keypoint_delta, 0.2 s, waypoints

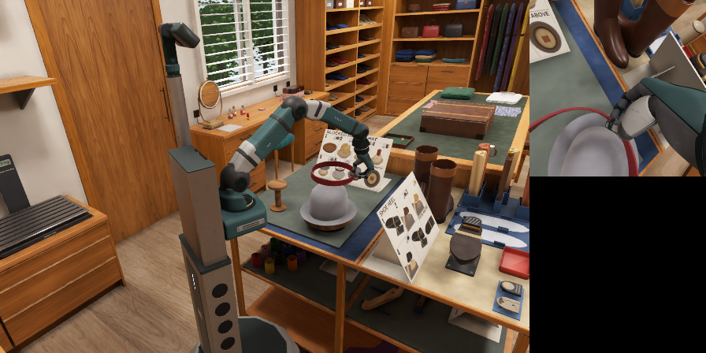R 389 705 1472, -44 86 24, 85 49 -19, 0, tips 16 30 122, 20 42 113, 5 40 109. Base. Camera 1698, -3 42 91, 100 6 0

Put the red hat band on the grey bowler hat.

R487495505500507467502505474t501515495i500496498m500496497 B500500500
